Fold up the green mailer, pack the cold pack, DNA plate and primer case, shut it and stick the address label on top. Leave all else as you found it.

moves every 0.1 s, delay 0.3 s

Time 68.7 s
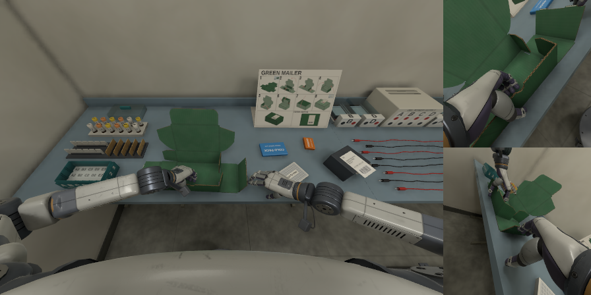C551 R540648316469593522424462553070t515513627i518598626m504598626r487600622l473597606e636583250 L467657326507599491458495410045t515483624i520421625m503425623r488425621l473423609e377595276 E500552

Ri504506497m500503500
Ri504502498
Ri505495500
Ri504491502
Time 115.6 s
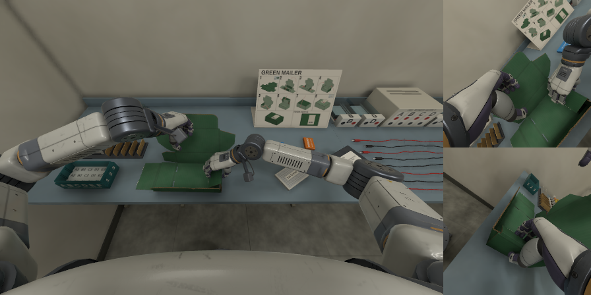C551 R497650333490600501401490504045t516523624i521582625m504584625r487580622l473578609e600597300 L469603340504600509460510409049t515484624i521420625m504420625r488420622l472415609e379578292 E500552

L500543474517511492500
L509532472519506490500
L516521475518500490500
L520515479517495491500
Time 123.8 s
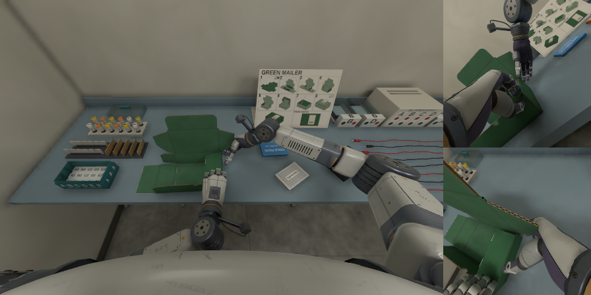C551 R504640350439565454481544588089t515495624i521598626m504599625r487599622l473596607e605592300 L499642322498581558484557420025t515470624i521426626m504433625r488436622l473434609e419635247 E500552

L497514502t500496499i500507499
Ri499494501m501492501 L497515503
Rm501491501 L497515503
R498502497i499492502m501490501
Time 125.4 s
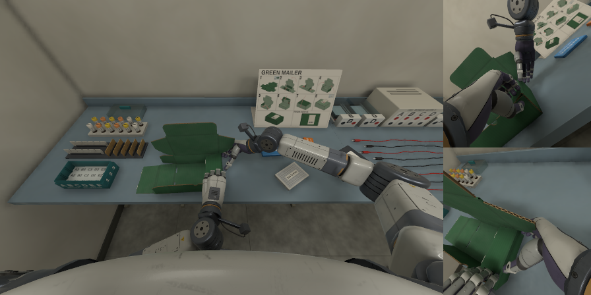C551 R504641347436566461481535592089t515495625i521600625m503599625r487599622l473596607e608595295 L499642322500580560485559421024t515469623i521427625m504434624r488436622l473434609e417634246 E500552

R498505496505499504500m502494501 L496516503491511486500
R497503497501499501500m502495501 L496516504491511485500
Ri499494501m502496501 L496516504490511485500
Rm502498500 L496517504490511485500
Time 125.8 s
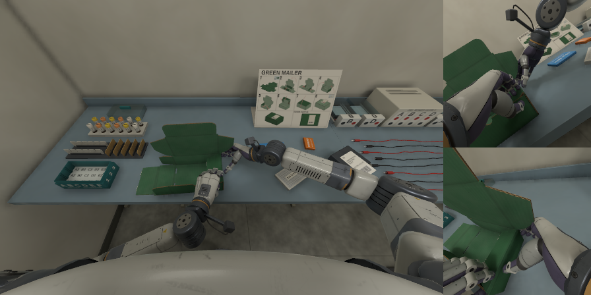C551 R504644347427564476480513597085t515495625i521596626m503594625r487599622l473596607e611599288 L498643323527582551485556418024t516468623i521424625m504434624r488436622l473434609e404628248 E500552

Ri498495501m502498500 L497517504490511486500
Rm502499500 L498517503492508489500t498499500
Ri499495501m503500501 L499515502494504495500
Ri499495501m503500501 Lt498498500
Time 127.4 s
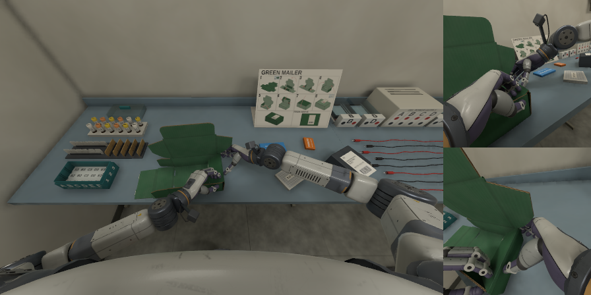C551 R503645346427564477477510597090t515495624i520599625m506600625r487599622l473596606e611600286 L496644322564572527484546413019t519467623i522431625m504436624r488436622l473434609e388617250 E500552

Rm499498500 L497514502494500501500i500499500
Ri501495502 L501513502496500501500t496502500m500499500
Rm499498500 L503509501t497502500
Li500498501
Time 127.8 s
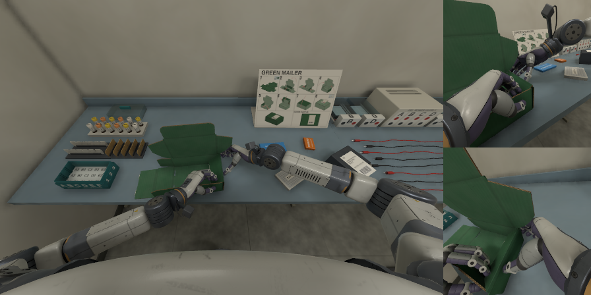C551 R503645346427564477477509597090t515495624i521599625m505600625r487599622l473596606e611600287 L493647322564574521484539409020t519469624i521434625m504435625r488437622l473436609e385613252 E500552

Rm500498500
Rm500499500 Lt498500500
Rm501500500
Lm500499500
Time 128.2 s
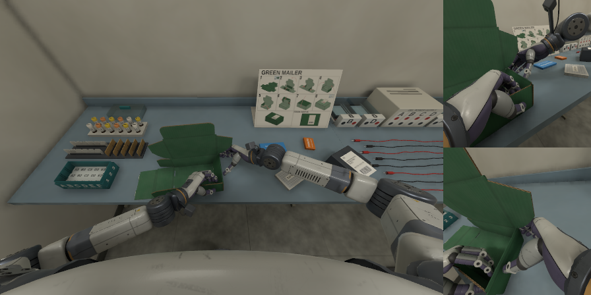C551 R503645345427564476477509597089t515495624i521599626m504599625r487599622l473597606e611600287 L493650322564575519484537408024t517473624i521434624m504434625r488437622l473436609e385614253 E500552

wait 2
Ri500495500 L504506500498500500500
Rm499500500 L506509500
L507509501497500500500
R499501499501500500500 L507509502
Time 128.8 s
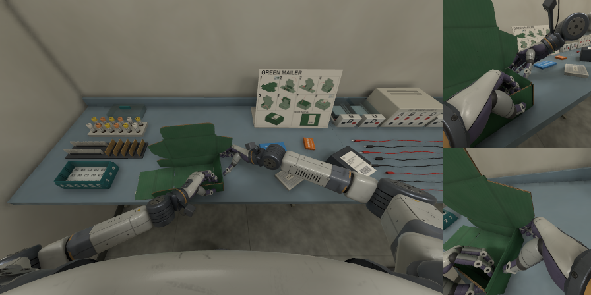C551 R503645345427564476476509597089t515495624i521599626m504599625r487599622l473597606e611600287 L493650322564575519484537408025t516473624i521434625m504433625r488437622l473436609e385614253 E500552

Rt500501500i500497501 L508508502
R498501498502500500500t501501500 L508507501t499498500
L507507501499501500500
R498501499500501500500t503502501i500497501
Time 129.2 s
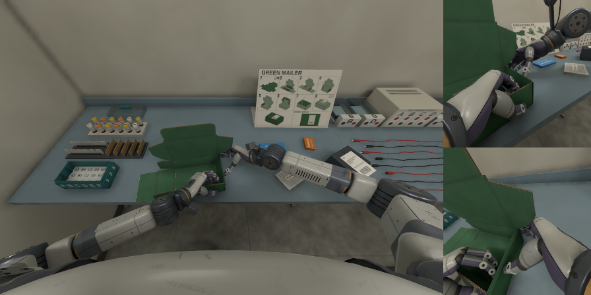C551 R503645346427564477477508597089t514494624i521597625m504599625r487599622l473597606e612600287 L496652323564575517485534407026t516475625i521435624m504433625r488437622l473436609e387615255 E500552

R501503499497509501500t504503501
R505504500496517502500t504504501i500498500r501496500l500499501
R506504497497517502500t505509502i500497500m500498500r501494500l500497501
R503503496499512501500t505516503i499494501m501496501
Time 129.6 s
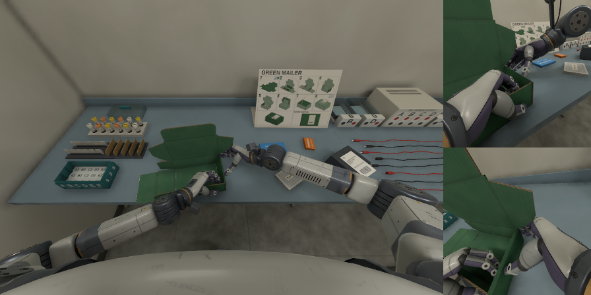C551 R503645346426564478478508597090t511493624i521598626m504599625r487599622l473597606e612600286 L497652323563576516484534407027t517476625i521436624m504433625r488437622l473436609e388616256 E500552

R500502495t505526502i499490501m501493500r500499500l499500500
R498501494501503499500t505528501i500489501m500493500r500498500l500499501
R498501495502503498500t506526500i500490501m500494500
R498500494t507517498i500493499m500494500r500495500l500496502
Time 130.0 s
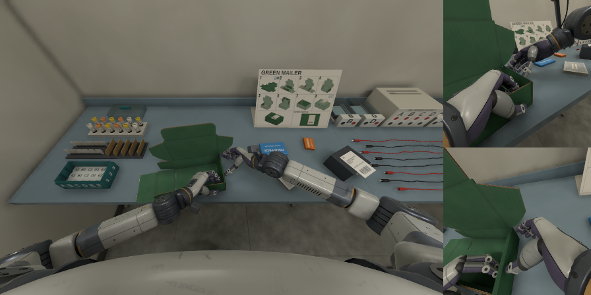C551 R506646345422562490496512599082t510498625i521593626m504596626r488594622l473594607e611608278 L496652324563576516484533407027t517476625i520436624m504433625r488437622l472436609e388616257 E500552

R498500494502502499500t507513497i500491498m500491499
R498499494503501498500t507483499i500505498m500498500r500495500l500496501
R497497493507501494500t507476500e497507493
R497495492513502489500t507476500i500505500m500499500r500495500l500496500e493511491
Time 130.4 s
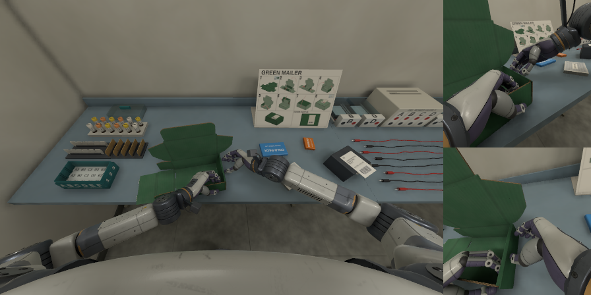C551 R506646342423563492498510599048t509522625i521582627m504589625r488592622l473593608e611610274 L497652323563576516484533407026t517475625i520434625m504433625r488437622l472436609e388616256 E500552

R495493490517502485500t509479500i500501500m500499500r500498500l499500500e489516488
R494493490518503484500t508492501i500497500m500496500r500496500l499501499e486518487
R494493490518503484500t506502501m499500500l499501499e484518488
R493494490518502483500t506512500i500494500m500498500l499500499e484517490
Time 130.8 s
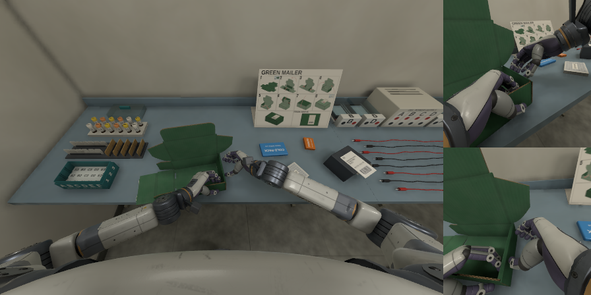C551 R506645340429571500500500600057t510514623i521585625m504586625r488586622l474585610e611612271 L497652323563576516484533407026t517475625i520435625m504433625r488437622l472436609e388616256 E500552

R493495492516499482500t506520498i500490499m500496499l499501498e485513499
R492496495513496481500t506498501i500499500m500498500l499502499e487507509
R492497498509493479500t507492501i500503500l499503498e487501518
R491498500507492479500t507487502l500501499e487497522
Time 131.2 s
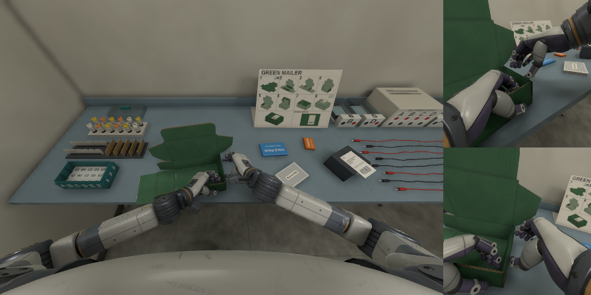C551 R506642337451584524498471596050t510516623i521580625m504583625r488583622l473581611e606618267 L497652323563576516483533407026t517475625i520435625m504433625r488437622l472436609e388616256 E500552

R494500499504494486500t508488501
Rt509489501
Rt510491500
R498502499499500500500t510492500
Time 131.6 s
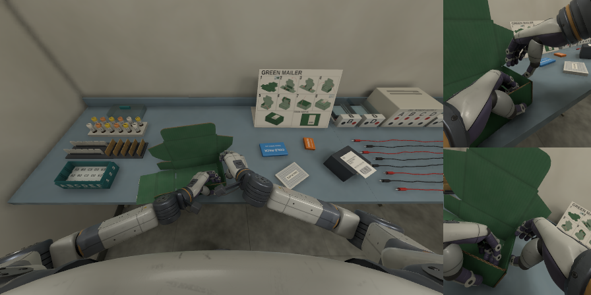C551 R504640336471590532482462591049t511517624i521581625m504581625r488582622l473584609e601619272 L497652323563576516483533407026t517475625i521435625m504433625r488437622l472436609e388616256 E500552

Rt510493500
R497502498499501500500t511493500 L503505500
R497503498499504500500 L506505500
R497503498499506501500t512494500 L508505501
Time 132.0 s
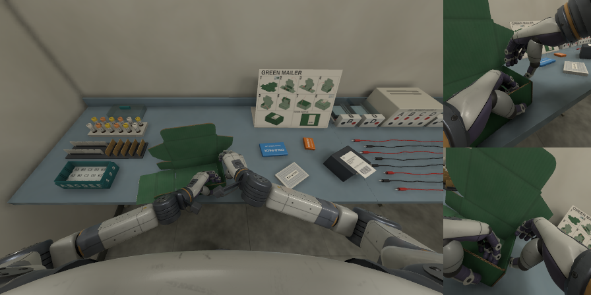C551 R504640337475591533478462590054t512512624i521581625m504581625r488582622l473583609e601618274 L497652323563576516483533407026t517475625i521435625m504433625r488437622l472436609e388616256 E500552

R497504497499506501500 L509506501
R496504497499505501500t513495501 L509506500
Rt514494501
Rt516494501
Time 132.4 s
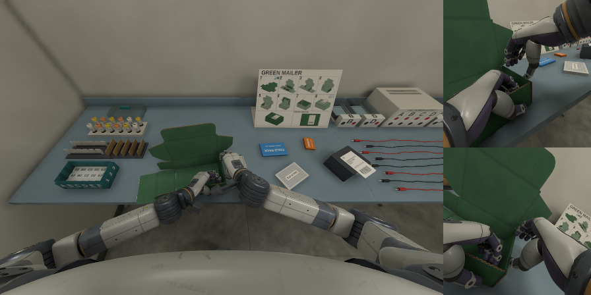C551 R504641337477591533482462591055t512511624i521581625m504581625r488582622l473583609e599620274 L497653324563576516484533407027t516476625i520436624m504433625r488437622l472436609e389617257 E500552

hold
Rt518494500
hold
Rt519493500
Rt520493500
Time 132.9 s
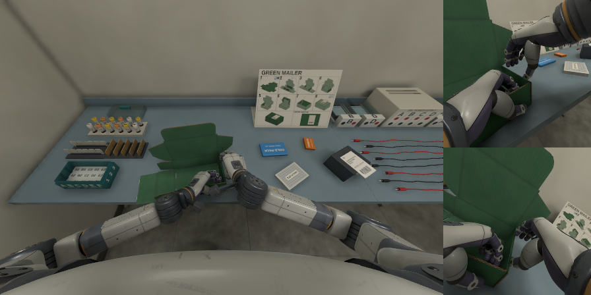C551 R504641337478591534485462591053t511513624i521581625m504581625r488582622l473583609e597621273 L498653324563576516484533407027t516477625i520437624m504433625r488437622l472436609e389617257 E500552

R495504498499498501500t521493499
R495504499497496500500
R494506500494497500500t522494499
R494507500491500500500
R494510499490501500500t521494500 L508507499
R494512499490501499500t522494500 L508508499
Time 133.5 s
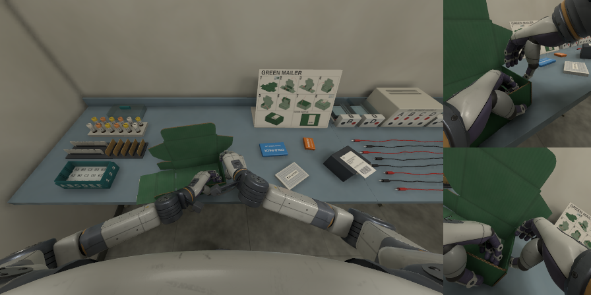C551 R504641337478592532482463591053t512513624i521581625m504581625r488582622l473583609e598620274 L498653324563576516484533407027t516477625i520437624m504433625r488437622l472436609e389617257 E500552

R494515499490502499500 L506509499
R495518499491502499500t523495499i500500501 L505509499
hold
Rt524495499
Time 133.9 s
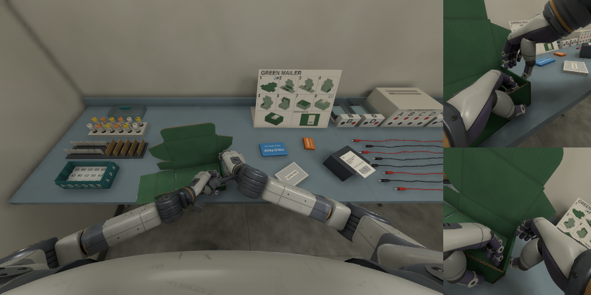C551 R504642338479595522481474595054t513512624i521581624m504581625r488582622l473583609e597619278 L498653325562577516483533407027t516477625i520436624m504433625r488437622l472436609e389617258 E500552

Ri498500501
R494517498494502499500i498500502
Ri497500502
hold
Ri497501501
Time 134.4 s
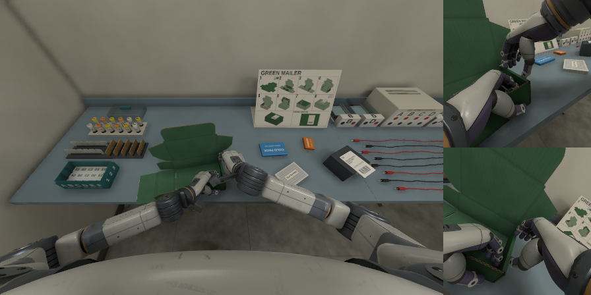C551 R504642338479596520481476595054t513512624i523581625m504581625r488582622l473583609e596619279 L498654325561578515482532407026t517476625i520435624m504433625r488437622l472436609e389617259 E500552

R495518499t525495500
hold
R495515498495502499500
R495510497499502500500i497502501 L505505500
R495506497504501501500t525495499 L504504499
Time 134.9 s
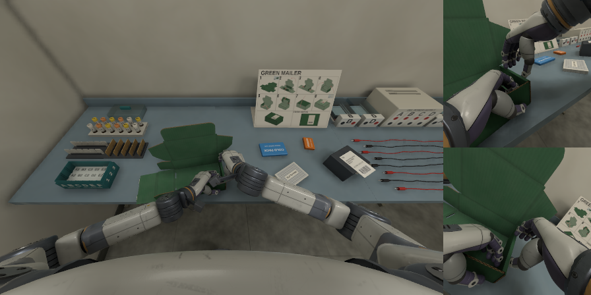C551 R503642338478595521481475595054t512512624i522581626m504581625r488582622l473583609e596619279 L498654325561578515482532407026t517476625i520435624m504433625r488437622l472436609e389617260 E500552

R495501496507501502500t515496500i499501500e500505492 L503502499
R496499493507502502500t505505500i501497499m500498500 L505502498501501496500
R500500493504505502500t502515498i502492498m500496499 L508502497501504496500
R504501494501508501500t503524496i501487498m500493499 L510502496500506496500
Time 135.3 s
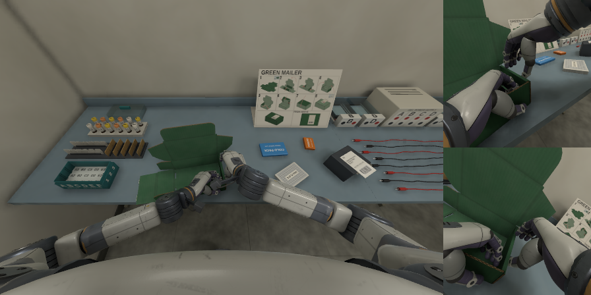C551 R504642337478595524481472594055t514512625i519583627m504581625r488582622l473583609e597619277 L498653324561578515482532407026t517476625i520436624m504433625r488437622l472436609e389617258 E500552

R507501495500508501500t505496500i501502500m500502500 L511502496500507497500
R508500496500508501500t506490501 L511502496500507498500
R508500495500507500500t508484502 L509502496501508498500t499500500m500499500r500494500l500494500
R507501494500507500500t510488501 L508501496501508498500i501494501
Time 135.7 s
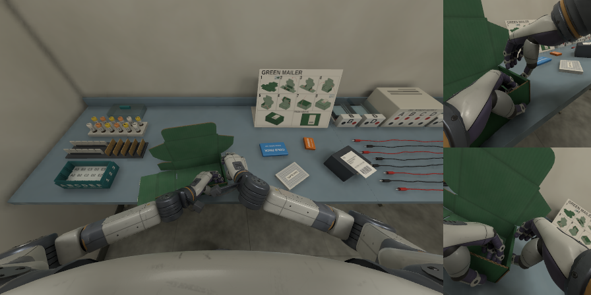C551 R506641335478592532486465593040t510521623i520575625m504577624r488582622l473583609e598621273 L500653323563577512479532408026t517475625i520435624m504433625r488437622l473436609e389616260 E500552

R506502493500507500500t511489500 L507500497500507498500i501493502
R505502494499506500500t511491500 L507500499500506499500t499498499i501491502l500498500
Rt512491500 L505501500i502490502
Rt513492500 Li502488503
